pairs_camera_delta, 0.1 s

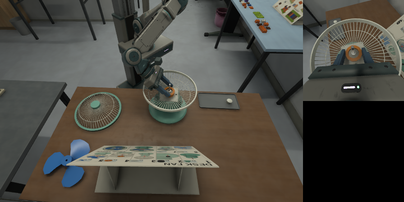R 81 -53 687, 73 56 39, -28 77 -57, 51. Base. Camera 1430, -3 -61 -79

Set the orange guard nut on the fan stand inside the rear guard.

position x=-1 y=+2 z=+2 rotation rx=+0.3 ry=-0.1 rz=+0.1 grip=-10 | base forward=+0 left=+0 turn_left=+0.0
